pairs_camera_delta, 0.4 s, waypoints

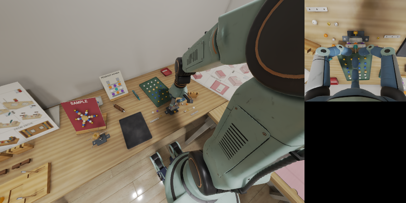R 137 1 618, 1 57 82, -100 -2 2, 19, tips 0 -18 132, 15 9 133, -15 9 133. Base. Head -28 55. Camera 605, 0 -57 -82

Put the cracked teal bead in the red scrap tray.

position x=+0 y=+20 z=+27 rotation rx=+0.0 ry=-0.1 rz=+0.1 grip=+1 thumb thumb_x=+0 thumb_y=+0 thumb_z=+0 index index_x=+0 index_y=+0 index_z=+0 middle middle_x=+0 middle_y=+0 middle_z=+0
